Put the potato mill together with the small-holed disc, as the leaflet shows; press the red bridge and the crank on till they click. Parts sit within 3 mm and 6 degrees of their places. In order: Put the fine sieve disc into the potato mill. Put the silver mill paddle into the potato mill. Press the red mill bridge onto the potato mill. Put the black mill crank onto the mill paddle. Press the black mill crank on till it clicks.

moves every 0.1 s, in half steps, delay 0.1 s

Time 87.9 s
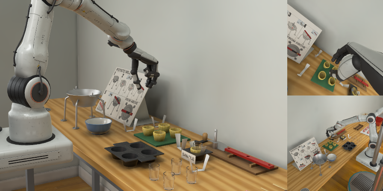C511 R505580700506600504584493554034t521538677i534594678m509594678r486557593l470555584e414479602

R590524441
R589522444
R591522443501502497500
R589524444
R589526444
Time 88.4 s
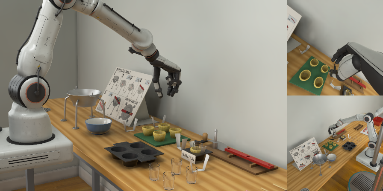C511 R530587685506600504584493553035t521538677i534594678m509594678r486557593l470555584e425482604

R591526443
R590528441
R587528444
R587528444
R587530444
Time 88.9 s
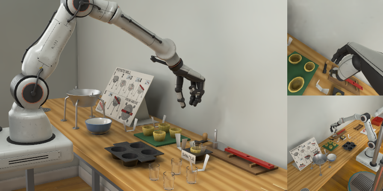C511 R555595670506600504584492553035t521538677i534594678m509594678r486557593l470555584e441489604

R586532447
R583534450
R577536454
R558534464
R537530477
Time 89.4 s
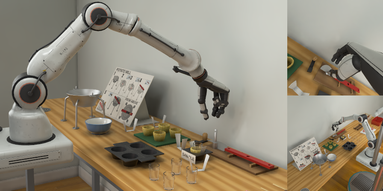C511 R580605655506600504584493553035t521538677i534594678m509594678r486557593l470555584e460503602

R516516491
R502504499
hold
hold
hold
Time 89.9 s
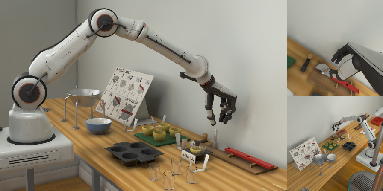C511 R583609653507600504584492553035t521538677i534594678m509594678r486557593l470555584e462505602

hold
R498498501
R497498503
hold
hold
hold
